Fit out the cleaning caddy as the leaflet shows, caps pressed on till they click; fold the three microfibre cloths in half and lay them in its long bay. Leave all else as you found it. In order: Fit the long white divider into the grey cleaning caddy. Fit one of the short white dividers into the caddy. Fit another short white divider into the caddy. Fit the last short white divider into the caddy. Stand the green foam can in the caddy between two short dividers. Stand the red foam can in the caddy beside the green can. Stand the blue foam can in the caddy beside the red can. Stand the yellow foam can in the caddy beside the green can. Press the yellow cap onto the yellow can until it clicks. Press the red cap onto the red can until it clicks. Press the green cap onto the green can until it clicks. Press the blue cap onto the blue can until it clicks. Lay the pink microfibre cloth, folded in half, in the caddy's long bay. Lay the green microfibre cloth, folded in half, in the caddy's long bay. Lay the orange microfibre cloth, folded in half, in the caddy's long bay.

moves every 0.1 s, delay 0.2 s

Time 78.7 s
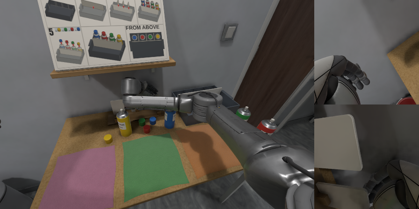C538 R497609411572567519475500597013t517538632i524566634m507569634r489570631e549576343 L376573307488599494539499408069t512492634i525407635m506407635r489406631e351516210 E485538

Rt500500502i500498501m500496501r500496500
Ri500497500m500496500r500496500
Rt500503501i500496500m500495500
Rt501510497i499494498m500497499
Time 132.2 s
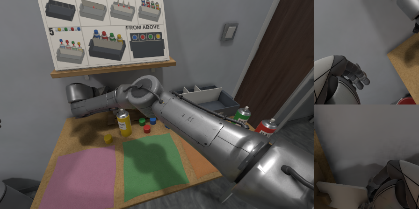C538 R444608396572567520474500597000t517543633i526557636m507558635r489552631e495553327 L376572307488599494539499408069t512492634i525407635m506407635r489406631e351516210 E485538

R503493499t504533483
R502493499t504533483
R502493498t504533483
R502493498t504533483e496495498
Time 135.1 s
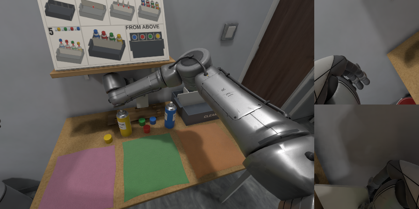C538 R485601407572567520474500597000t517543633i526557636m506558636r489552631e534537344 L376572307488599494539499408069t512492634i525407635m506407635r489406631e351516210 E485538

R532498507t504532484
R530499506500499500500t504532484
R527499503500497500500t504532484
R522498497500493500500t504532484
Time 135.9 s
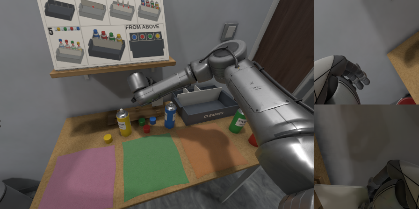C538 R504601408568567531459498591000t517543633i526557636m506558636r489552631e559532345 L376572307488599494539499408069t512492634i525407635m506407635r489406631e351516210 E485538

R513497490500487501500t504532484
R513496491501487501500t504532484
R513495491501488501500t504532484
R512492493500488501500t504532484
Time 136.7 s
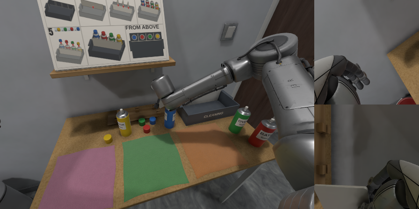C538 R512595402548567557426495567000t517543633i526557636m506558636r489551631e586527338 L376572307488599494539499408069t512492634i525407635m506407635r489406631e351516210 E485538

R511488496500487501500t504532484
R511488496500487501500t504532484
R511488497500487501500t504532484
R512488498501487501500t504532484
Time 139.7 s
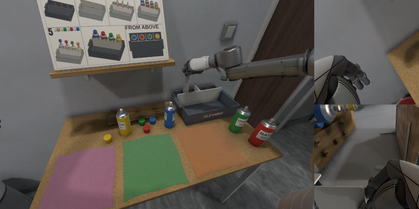C538 R545575419484565574401490487000t517543633i525557636m505558635r489551631e619521314 L375572308487599494539499408069t512492634i525407635m506407635r489406631e350516210 E485538

R505499502501498500500t502531485
R513498509501495500500t502531485
R515498511500494500500t502531484
R512498509500495500500t502531484
R507499505500497500500t502531484
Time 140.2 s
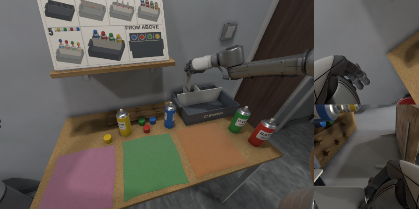C538 R549575422478565573402490480000t517543633i525557636m505558635r489551631e618522315 L375572308487599494539499408069t512492634i525407635m506407635r489406631e350516210 E485538

Rt502531485i494476488
Rt502531485
R500498499t502531485
Rt502531484
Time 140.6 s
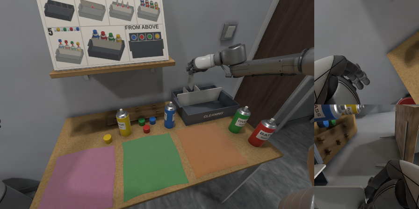C538 R551575423477565572403490479000t517542633i526556636m505558635r489551631e618523316 L375572307487599494539499408069t512492634i525407635m506407635r489406631e350516210 E485538

R500499499t502532484 B500495500
Rt502532484i494477487 B500482500
Rt502532484 B501467500
Rt502532484 B501455500
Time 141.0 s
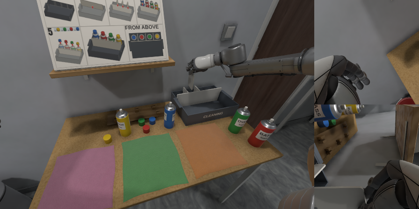C538 R551574423478565573403490479000t517542633i526556636m505558635r489551631e620523317 L376573308488599494539499408069t512492634i525407635m506407635r489406631e352516210 E485538

Rt502532485 B501451500
Rt502531485 B500455500
Rt502531485 B500466500
Rt501532485 B500483500
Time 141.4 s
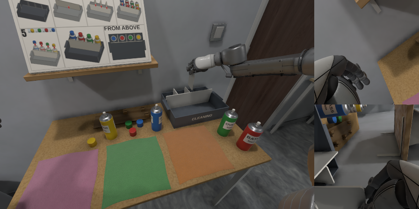C538 R550576423477565572403489479000t517542634i525556635m505558635r489551631e614523315 L375572307487599494539499408069t512492634i525407635m506407635r489406631e347516209 E485538

Rt501532485i495477488
Rt501532485
Rt501532485
Rt501532484
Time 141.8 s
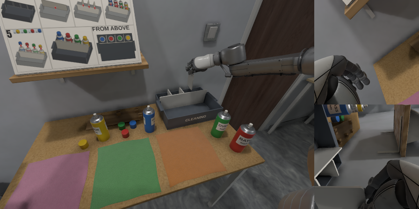C538 R550575423477565572403490479000t517542634i525556635m505558635r489551631e618522317 L375573307488599494539499408069t512492634i525407635m506407635r489406631e351517210 E485538

Rt501532484
Rt501532484
Rt501531485
Rt501531485
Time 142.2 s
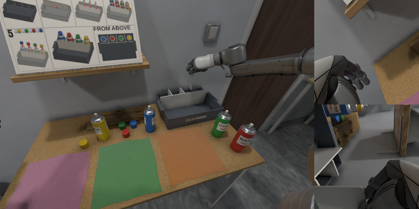C538 R550575423477565572403490479000t517542634i524557635m505558635r489551631e617523316 L375572307487599494539499408069t512492634i525407635m506407635r489406631e350516210 E485538

Rt501531485
Rt501531485
R502499500t501531485
R504500501500499500500t500531485
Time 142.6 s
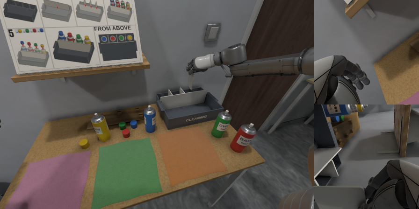C538 R551575423477565572403490479000t517542634i524557635m505558635r489551631e618523316 L375572308487599494539499408069t512492634i525407635m506407635r489406631e350516210 E485538

R506501504499498501500t500531485
R508501506499497501500t500531485
R510502507499496501500t500531485
R511503508499496501500t500531485
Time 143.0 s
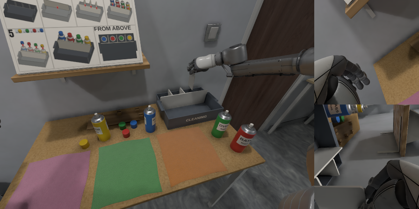C538 R553576425474566571404488476000t517542634i524557635m505558635r489551631e617524318 L375572308487599494539499408069t512492634i525407635m506407635r489406631e350516210 E485538

R512504509499496501500t500531485
R511504508500496501500t500531485
R509505507500497501500t500531485
R507504505499498500500t500531485
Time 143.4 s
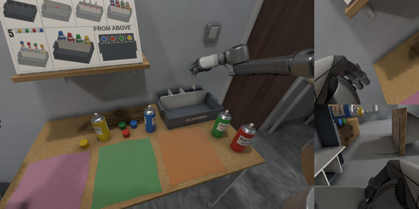C538 R558578429468566568406486469000t517542634i524557635m505558635r489551631e613528322 L375572307487599494539499408069t512492634i525407635m506407635r489406631e350516210 E485538

R506503504499498500500t500531485
R504503502t499531485
R502502501t499531485
R501499500500500500500t499531485
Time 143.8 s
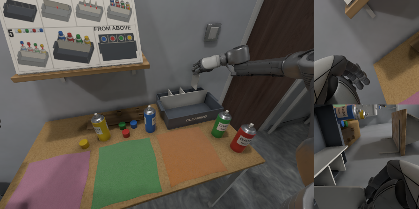C538 R560580431466567567407485467000t517542634i524557635m505558635r489551631e611531325 L375572307487599494539499408069t512492634i525407635m506407635r489406631e350516210 E485538

Rt499531485
Rt499531485
Rt499531485
R501500498t499531485m500486492
R502502497t499531485
R502503498t499531485
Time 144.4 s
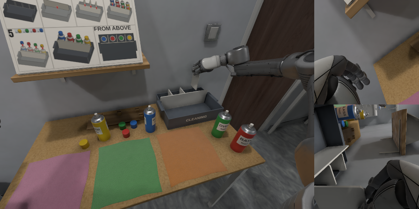C538 R560580432466567566407485467000t517542634i524557635m505558635r489551631e611531325 L375572307487599494539499408069t512492634i525407635m506407635r489406631e350516210 E485538

R501504499t499531485
R500504499t498531485m501486492
R500504498t498531485
R500504498t498531485m500487493
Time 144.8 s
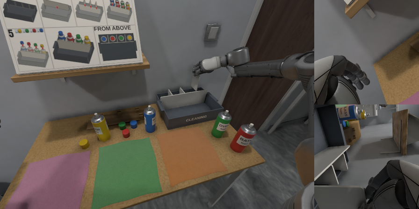C538 R561582431466567566407485467000t517542634i524556635m505558635r489551631e611532325 L375572307487599494539499408069t512492634i525407635m506407635r489406631e350516210 E485538

R500504499501500501500t498531485m498489494
R500504499t498532485
R500505498500500500500t498531485m499488493
R500504498t498531485
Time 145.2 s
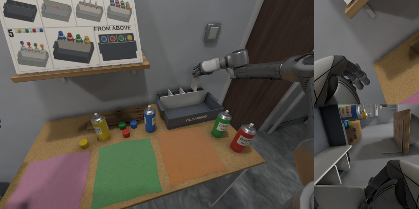C538 R561585431466566567407485467000t517542634i524556635m506558635r489551631e611534325 L375572307487599494539499408069t512492634i525407635m506407635r489406631e350516210 E485538

R500504499t498531485m499487493
R500504499t498531485
R500504499t498531485m500487493
R500504498t498531485
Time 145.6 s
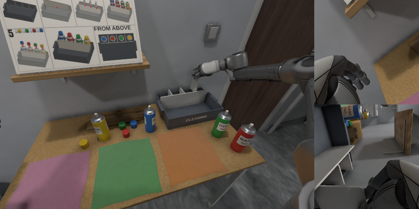C538 R561587431466566567407485467000t517542634i524557635m505557635r489551631e611535325 L375572307487599494539499408069t512492634i525407635m506407635r489406631e350516210 E485538

R500505498t498531485m501486493
R500505498t497531485m502487493
R500504499t495523490i496481491m502490495
R500504499t495521491i497482491m501493496
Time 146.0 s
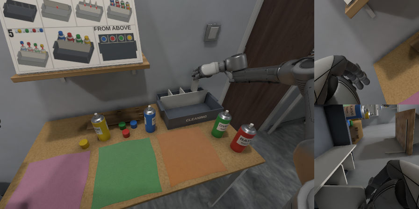C538 R561589431466566567407485467000t517542634i524556635m504555634r489551631e612536326 L375572307487599494539499408069t512492634i525407635m506407635r489406631e350516210 E485538

R500504498t495524490i496483492m499495498
R500505498t496526489i496482491m500494497
R500505499t495524490i500485493m500495498
Rt495524489i498484492
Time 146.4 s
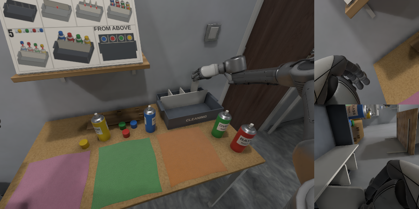C538 R561592431466566567407485467000t517541634i523556635m507556634r489551631e612537326 L375572307487599494539499408069t512492634i525407635m506407635r489406631e350516210 E485538

R500500499t496528488i496481491m499494497
Rt497531485i494479489m499492496
Rt497533484i491477488
Rt497533484
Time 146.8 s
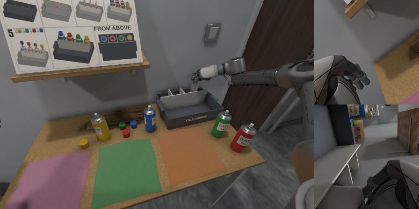C538 R561593431466566567407485467000t517541634i527556635m506555634r489551631e611538326 L375572307487599494539499408069t512492634i525407635m506407635r489406631e350516210 E485538

Rt497532484
Rt497532484
R500498498t497532484
Rt497532484
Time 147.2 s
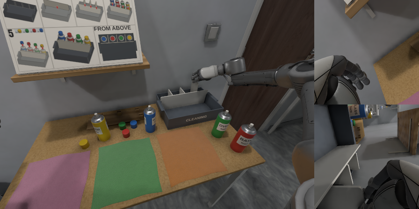C538 R561593431466566567407485467000t517542633i525556635m506555634r489551631e611538326 L375572307487599494539499408069t512492634i525407635m506407635r489406631e350516210 E485538

R501498498t497532484
Rt497532484
R500498499t497532484
R500499499t497532484
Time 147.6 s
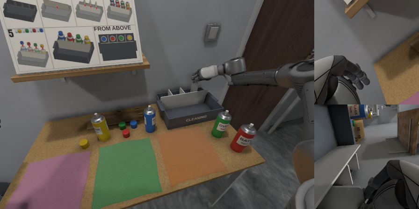C538 R561593431466566567407485467000t517542633i525556635m506555634r489551631e612538326 L375572307487599494539499408069t512492634i525407635m506407635r489406631e350516210 E485538

R500502499t497532484
R500504499t497532484m500493497
R500504499t497532484e496502503
R500504498t497532484i494476487e496501504
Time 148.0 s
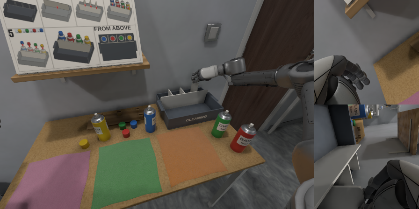C538 R561594431466566567407485467000t517542633i525556635m506555634r489551631e611539326 L375572307487599494539499408069t512492634i525407635m506407635r489406631e350516210 E485538

R500504498t497532484m499494497
R501505498t497532484
R501505499t497532485i494476487
R501505499t497532484
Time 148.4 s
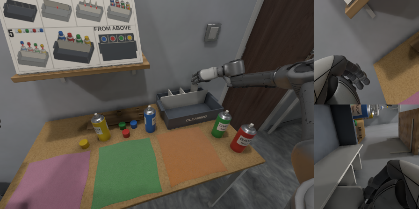C538 R561597431466566567407485467000t517542633i526556635m506555634r489551631e611539326 L375572307487599494539499408069t512492634i525407635m506407635r489406631e350516210 E485538

R500505499t497532484
R500504499t497532484
R500504498t497532484
R500504498t497532484
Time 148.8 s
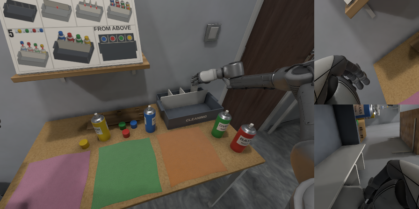C538 R561599431466566567407485467000t517542633i525556635m506555634r489551631e611541327 L375572307487599494539499408069t512492634i525407635m506407635r489406631e350516210 E485538

R500504499t496530486i495477488m500494498
R500505499t494522490i496481490m500497499
R500505499t494522491
R500504499t494522491i496481491
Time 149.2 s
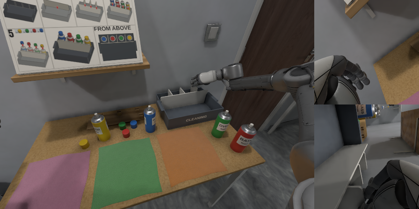C538 R561602431466566567407485467000t517541634i524556635m506555634r489551631e611542327 L375572307487599494539499408069t512492634i525407635m506407635r489406631e350516210 E485538

R500504498t494523490i497482491
R500504498t494523490
R500504499t495527488i495480490
R500505499t496530486i496478488m500496498
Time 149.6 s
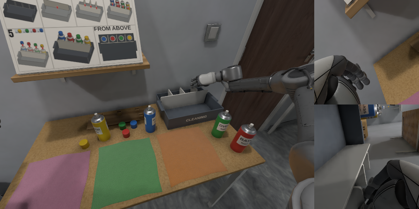C538 R561604431466566567407485467000t517541634i524556635m506555634r489551631e610543327 L375572307487599494539499408069t512492634i525407635m506407635r489406631e350516210 E485538

R501505498t495527488i496480490m500497499
R501505498t496530486i494478488m500496498
R500504499t497533484i496476487m500495498
Rt495527488i497480490m500497499
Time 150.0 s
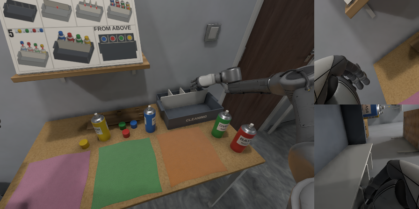C538 R561607431466566567407485467000t517541634i525556635m506555634r489551631e610545328 L375572307487599494539499408069t512492634i525407635m506407635r489406631e350516210 E485538

Rt495526489
R500499499t496530486i496478488m500496499
Rt496530486
Rt495530486
Rt495530486
Rt495530486m500497499
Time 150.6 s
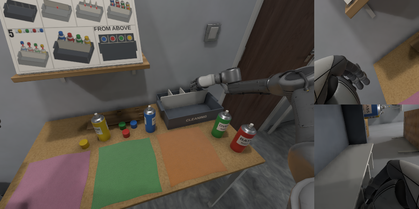C538 R561606431466566567407485467000t517541634i525556635m506555634r489551631e610545328 L375572307487599494539499408069t512492634i525407635m506407635r489406631e350516210 E485538

Rt495530486
Rt497516494i498488495m500498499
Rt500499500i500499500m500499500
Ri500501500m500501500r500501500
hold
Rt500500499i499501499m500502500r500502500
Rm500502500r500502500
Rt499496500i500505500m500506501r500506500
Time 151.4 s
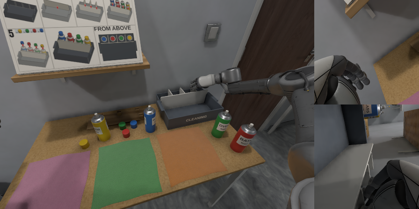C538 R561606431466566567407485467001t517539634i525558636m506556634r489552631e610545328 L375572308487599494539499408069t512492634i525407635m506407635r489406631e350516210 E485538

Rt499491500i500511500m500512500r500512500
Rt499492501m500512501r500509500
Rt499496500i500506500m500507500r500510500
Rt500501501m500502501r500507500
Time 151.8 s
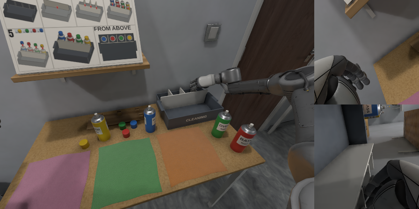C538 R561607431466566567407485467019t516532634i524567635m506567634r489563631e610545328 L375572307487599494539499408069t512492634i525407635m506407635r489406631e350516210 E485538

hold
hold
hold
hold
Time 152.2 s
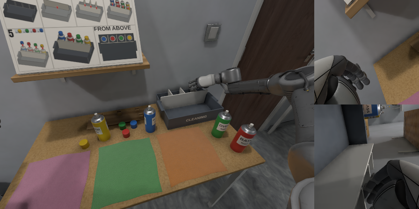C538 R561607431466566567407485467020t516533635i525569635m506569635r489569631e610545328 L375572307487599494539499408069t512492634i525407635m506407635r489406631e350516210 E485538

R501493496499501499500t500497500i500503501m500503500r500503500
R501486494498503498500t500499500i500501501m500501500r500501500
R501477491497504497500t499496500i500504500m500504500r500504500
R500472487495505497500t500499500i500500499m501500500r500500501
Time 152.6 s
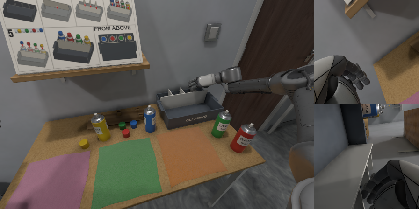C538 R561604430468568566406486469023t515531635i525571636m506571635r489571631e611542326 L375572307487599494539499408069t512492634i525407635m506407635r489406631e350516210 E485538

R502470482494506495500t499496500i500503500m500503500r500503500
R504471478493505494500t500499500i500501500m500500499r500500501
R505472475491505494500t499496500i500504500m500504500r500504500
R506474473490505494500t500500499i500501500m500501500r500501500
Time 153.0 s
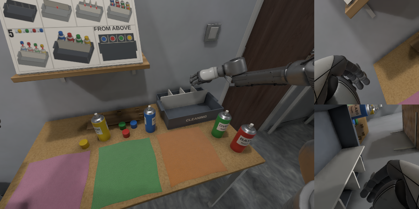C538 R563592423479575563403491478028t515528635i525573636m507573635r489573631e616529320 L375572307487599494539499408069t512492634i525407635m506407635r489406631e350516210 E485538

R507474473491504494500t499497499i500504500m500504500r500504499e507478484
R507475472491504495500t500499500i500501500m500501500r500501500e509485484
R507479470490504495500t499496500i500504500m500504500r500504500e510490484
R507484469491503496500t500498500i500502500m500501500r500501500e511493484
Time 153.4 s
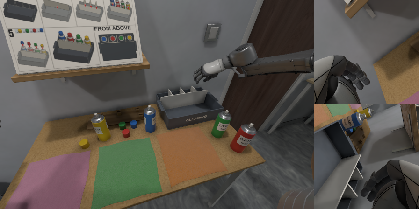C538 R566581409491585552401498487034t515526634i525576635m507576635r489577631e621518311 L375572308487599494539499408069t512492634i525407635m506407635r489406631e350516210 E485538

R509491467492502497500t499495500i500505500m500505500r500505500e512496483
R509496465492501499500t500499500i500501500m500501500r500501500e514500481
R509500464493500500500t499496500i500504500m500504500r500504500e514501480
R510500463493500500500t500499500i500501500m500501500r500501500
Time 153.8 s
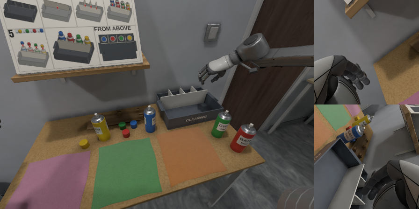C538 R570578395496590543400500491041t514522634i525580635m507580635r489580631e627517302 L375572308487599494539499408069t512492634i525407635m506407635r489406631e350516210 E485538

R510500463493500499500t499495500i500504500m500504500r500505500
R509500463493500499500t500499500i500501500m500501500r500501500
R509501464493501500500t499496500i500504500m500504500r500504500
R510501463493501500500t500499500i500501500m500501500r500501500
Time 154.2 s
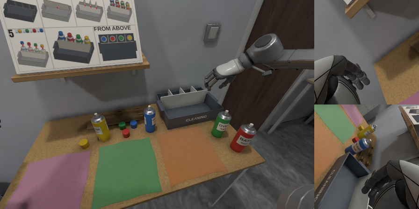C538 R573578381497593536400500491047t513519634i525583635m507583635r489584631e634517291 L375572308487599494539499408069t512492634i525407635m506407635r489406631e350516210 E485538

R510502464493501499500t499496500i500504500m500504500r500504500
R509505466494501499500t499493500i500506500m500506500r500506500
R508513470496502500500t498490500i500510500m500510500r500510500
R507522474498503500500t498489500i500511500m500511500r500511500
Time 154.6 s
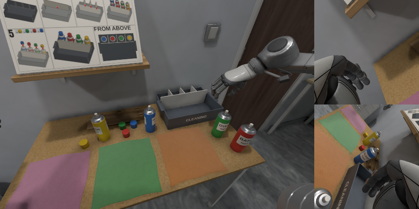C538 R577580365498596528400500494055t513515634i525587635m507587635r489587631e639521280 L375572308487599494539499408069t512492634i525407635m506407635r489406631e350516210 E485538

R505529481498503500500t498490500i500510500m500510500r500510500
R503531489499502500500
R502530495
R501526498
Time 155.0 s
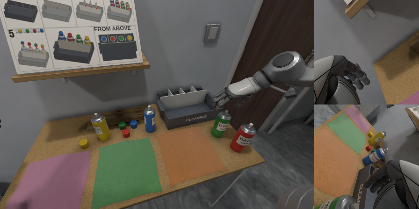C538 R579592357499597526400500498080t511503634i525599636m507599635r489600631e642523274 L375572308487599494539499408069t512492634i525407635m506407635r489406631e350516211 E485538

R500520499
R500514498
R500506498
hold
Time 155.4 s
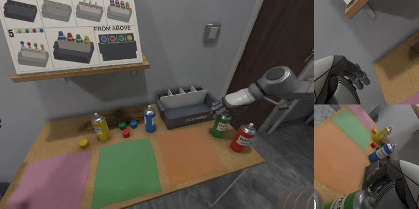C538 R579602357499597526400500498082t511502634i525600636m507600635r489600631e642524276 L375572308487599494539499408069t512492634i525407635m506407635r489406631e350516210 E485538

R500499499
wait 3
R499499499
hold
R499499500
hold
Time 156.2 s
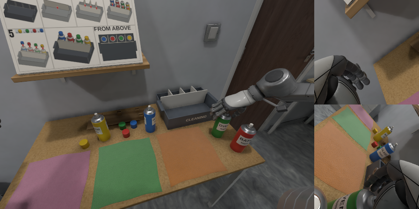C538 R579602357499597526400500498082t511502634i525600636m507600635r489600631e642524277 L375572308487599494539499408069t512492634i525407635m506407635r489406631e350516210 E485538

hold
hold
Rt500502500i500497500m500496500r500497500
Rt501505500i500494500m500493500r500493500
Rt501508500i500491500m500490500r500490500
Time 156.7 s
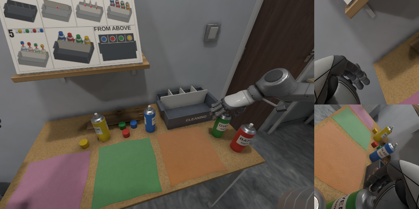C538 R579602357499597526400500498081t511502634i525599636m507599635r489600631e641524277 L375572308487599494539499408069t512492634i525407635m506407635r489406631e350516210 E485538

Rt502510500i500489500m500489500r500489500
Rt502510500i500489500m500489500r500489500
Rt502509500i500489500m500489500r500489500
Rt502510500i500489500m500489500r500489500
